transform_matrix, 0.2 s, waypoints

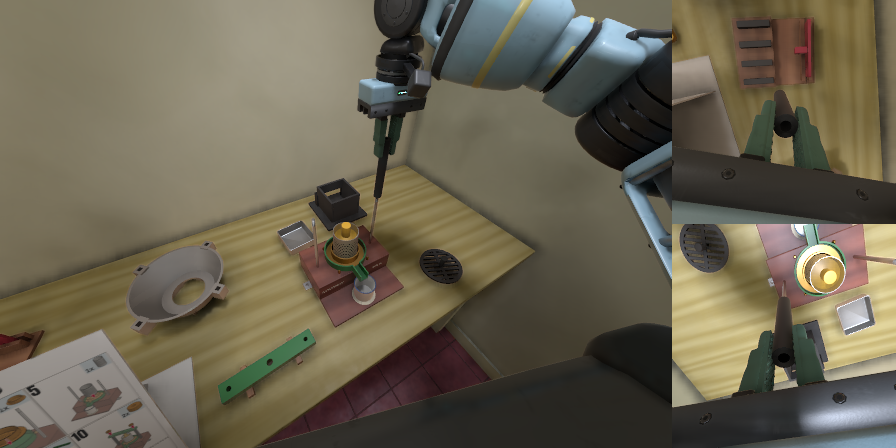R 584 -201 359, -1 -1 -100, -20 98 0, 18. L 438 619 284, 3 24 -97, 99 -12 0, 18. Base. Head -12 45. Camera 186 -17 571, 69 -15 -71, -21 -98 0
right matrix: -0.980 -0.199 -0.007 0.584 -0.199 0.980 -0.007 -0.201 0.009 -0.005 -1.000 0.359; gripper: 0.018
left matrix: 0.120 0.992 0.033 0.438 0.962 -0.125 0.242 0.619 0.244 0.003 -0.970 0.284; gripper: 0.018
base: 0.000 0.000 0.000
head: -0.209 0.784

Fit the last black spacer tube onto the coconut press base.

right matrix: -0.980 -0.199 0.003 0.582 -0.199 0.980 0.000 -0.202 -0.003 0.000 -1.000 0.353; gripper: 0.009
left matrix: 0.122 0.992 0.033 0.438 0.962 -0.126 0.243 0.619 0.245 0.002 -0.970 0.284; gripper: 0.009
head: -0.206 0.784
